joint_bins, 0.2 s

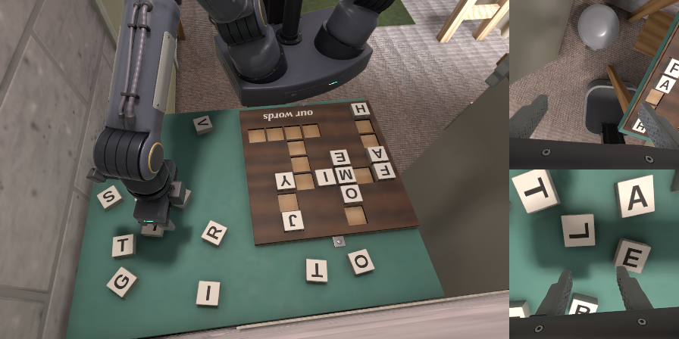R joints 22 29 -16 79 -9 62 82, 446 -507 65, 0 1 -100, -91 42 0, 53. L joints -17 25 -7 73 -17 87 13, 501 200 245, 0 0 -100, 0 -100 0, 110. Torso joints 481. Base. Camera 697 -434 615, -44 20 -88, 38 92 1

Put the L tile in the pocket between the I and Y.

143 139 127 111 135 130 114 123 128 128 128 128 128 128 128 255 128 128 128 128
